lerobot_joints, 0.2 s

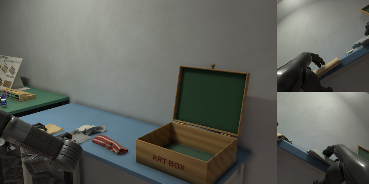R joints 61 40 -110 114 -62 -86 119, 487 -99 -15, 87 18 -46, 47 0 88, 65, tips 15 7 124, 24 87 125, 7 87 125, -10 40 66, -22 39 60. L joints 30 43 -73 116 -75 -65 110, 478 110 -15, 87 -17 -46, -46 1 -89, 65, tips 15 -7 124, 24 -87 125, 7 -87 125, -10 -41 66, -22 -39 59. Torso joints 175. Base. Camera -337 -1273 615, 74 62 -25, 64 -77 -1
{"right_j1.pos": 61.1, "right_j2.pos": 40.4, "right_j3.pos": -110.0, "right_j4.pos": 114.2, "right_j5.pos": -61.8, "right_j6.pos": -86.5, "right_j7.pos": 119.2, "right_grip.pos": 67, "right_thumb_x.pos": 14.7, "right_thumb_y.pos": 7.0, "right_thumb_z.pos": 124.4, "right_index_x.pos": 24.1, "right_index_y.pos": 86.5, "right_index_z.pos": 125.2, "right_middle_x.pos": 6.6, "right_middle_y.pos": 86.7, "right_middle_z.pos": 125.3, "right_ring_x.pos": -9.5, "right_ring_y.pos": 40.3, "right_ring_z.pos": 65.7, "right_little_x.pos": -21.5, "right_little_y.pos": 39.0, "right_little_z.pos": 59.9, "left_j1.pos": 29.6, "left_j2.pos": 42.7, "left_j3.pos": -73.1, "left_j4.pos": 115.5, "left_j5.pos": -74.6, "left_j6.pos": -64.6, "left_j7.pos": 109.7, "left_grip.pos": 68, "left_thumb_x.pos": 14.7, "left_thumb_y.pos": -6.7, "left_thumb_z.pos": 124.3, "left_index_x.pos": 23.9, "left_index_y.pos": -87.0, "left_index_z.pos": 125.1, "left_middle_x.pos": 6.8, "left_middle_y.pos": -87.1, "left_middle_z.pos": 125.3, "left_ring_x.pos": -9.5, "left_ring_y.pos": -40.6, "left_ring_z.pos": 66.0, "left_little_x.pos": -21.7, "left_little_y.pos": -39.2, "left_little_z.pos": 59.5, "t1.pos": 175.0, "forward.pos": 0.0, "left.pos": 0.0, "turn_left.pos": 0.0}

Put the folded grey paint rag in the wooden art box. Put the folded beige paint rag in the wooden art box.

{"right_j1.pos": 60.4, "right_j2.pos": 39.9, "right_j3.pos": -110.0, "right_j4.pos": 112.9, "right_j5.pos": -62.4, "right_j6.pos": -86.4, "right_j7.pos": 119.9, "right_grip.pos": 68, "right_thumb_x.pos": 14.7, "right_thumb_y.pos": 7.0, "right_thumb_z.pos": 124.4, "right_index_x.pos": 24.0, "right_index_y.pos": 86.0, "right_index_z.pos": 125.2, "right_middle_x.pos": 6.6, "right_middle_y.pos": 86.1, "right_middle_z.pos": 125.3, "right_ring_x.pos": -9.5, "right_ring_y.pos": 40.3, "right_ring_z.pos": 65.6, "right_little_x.pos": -21.1, "right_little_y.pos": 39.5, "right_little_z.pos": 59.4, "left_j1.pos": 29.2, "left_j2.pos": 42.3, "left_j3.pos": -73.3, "left_j4.pos": 114.1, "left_j5.pos": -75.7, "left_j6.pos": -64.5, "left_j7.pos": 111.0, "left_grip.pos": 68, "left_thumb_x.pos": 14.8, "left_thumb_y.pos": -6.5, "left_thumb_z.pos": 124.3, "left_index_x.pos": 23.2, "left_index_y.pos": -86.8, "left_index_z.pos": 125.1, "left_middle_x.pos": 6.8, "left_middle_y.pos": -87.3, "left_middle_z.pos": 125.3, "left_ring_x.pos": -9.5, "left_ring_y.pos": -40.6, "left_ring_z.pos": 65.7, "left_little_x.pos": -21.6, "left_little_y.pos": -39.2, "left_little_z.pos": 59.6, "t1.pos": 175.0, "forward.pos": 0.1, "left.pos": 0.1, "turn_left.pos": 0.0}
